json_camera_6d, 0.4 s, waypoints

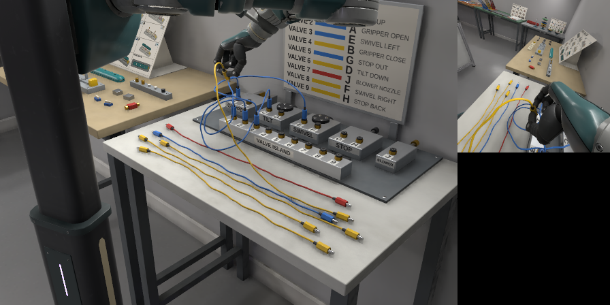R -9 -201 1248, -25 94 22, -66 -33 67, 3, tips 18 34 107, 19 58 108, 6 45 62, -10 43 56, -22 42 51. Base. Camera 600, -2 -89 -46
{"arm": {"position": [-0.009, -0.201, 1.248], "rotation": [-0.707, -0.022, -0.707, -0.661, -0.332, 0.673], "gripper": 0.003, "thumb": [0.018, 0.034, 0.107], "index": [0.019, 0.058, 0.108], "middle": [0.006, 0.045, 0.062], "ring": [-0.010, 0.043, 0.056], "little": [-0.022, 0.042, 0.051]}, "base": [0.000, 0.000, 0.000]}

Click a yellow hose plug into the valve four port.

{"arm": {"position": [0.048, -0.193, 1.245], "rotation": [-0.778, -0.385, -0.497, -0.326, -0.429, 0.842], "gripper": 0.000, "thumb": [0.019, 0.043, 0.102], "index": [0.020, 0.049, 0.103], "middle": [0.006, 0.045, 0.063], "ring": [-0.011, 0.043, 0.055], "little": [-0.022, 0.042, 0.050]}, "base": [0.000, 0.000, 0.000]}
